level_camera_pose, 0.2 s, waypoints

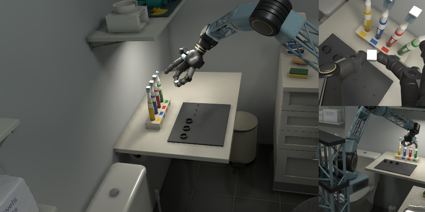R 7 758 1448, -64 74 -20, -34 -3 94, 15, tips 0 -20 176, 30 97 176, 0 17 177, -30 95 176. Base. Camera 1800, -6 52 85, 99 12 0
R502689612436574480466497594015t500500500i500500500m500500500r500500500 B500500500

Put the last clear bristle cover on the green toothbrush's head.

R497685619433574500495496600000t500505498i500499500m500493497
